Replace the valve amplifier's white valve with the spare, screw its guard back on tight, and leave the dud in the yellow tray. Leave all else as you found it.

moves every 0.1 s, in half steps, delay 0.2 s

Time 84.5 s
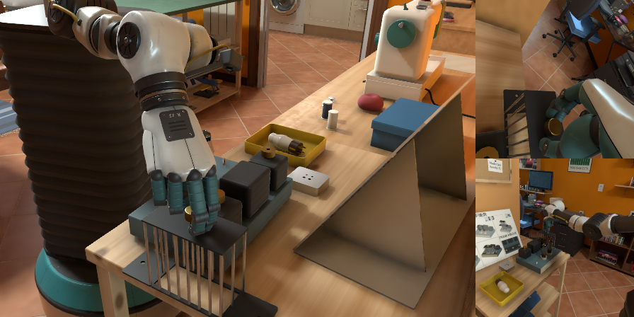C528 R487583367500600500541500409027t515525625i523567626m506568625r490540566l478539560e430537455

Rt500506500m500495500
Rt500502499i500499499m500494500
Rt500509497i499495498m500497498r500500499l500500499
Rt501517495i499491497m499495497r500500497l501500497
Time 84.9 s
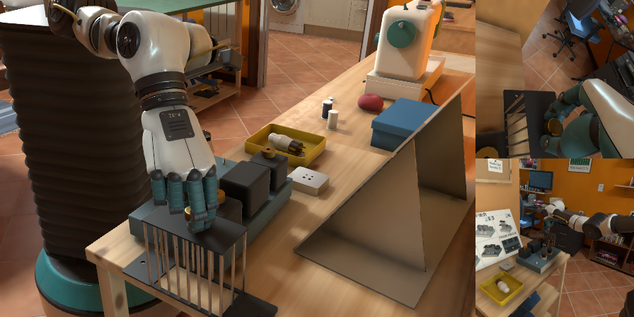C528 R487583367500600500541500409018t515529626i524562626m506563626r490540566l478539560e430537455

Rt502523493i498489497m499493496
R497494503t502521493m499492496r500500497
R497478503i498489496r500500497l501500498
R497454503r500500497l501500498
R497422503498496499500m500491496r500500497l500500498
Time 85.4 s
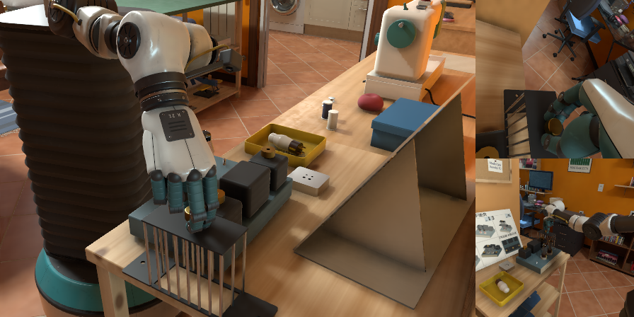C528 R487583367500600500541500409016t515531625i524561626m506562625r490540563l479539557e430537455

R496402505497490501500r500500497l500500498
R495402509493472502500
R493414514491456501500r500501497l500501498
R491428524491448501500
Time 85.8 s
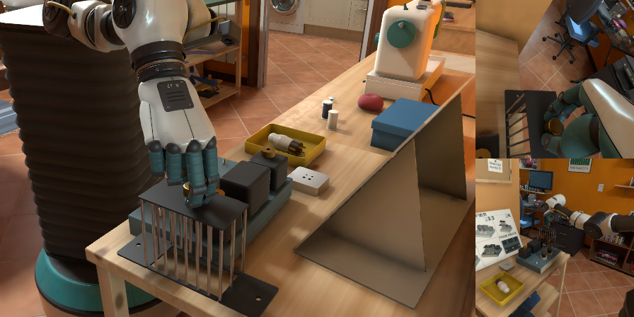C528 R487571367500600499544500410015t515531624i524560625m506562625r490540560l479539554e428535453

R490430533494444500500
R492434546497442501500r499501499l500501499
R490438556499442502500
R490446567500444500500
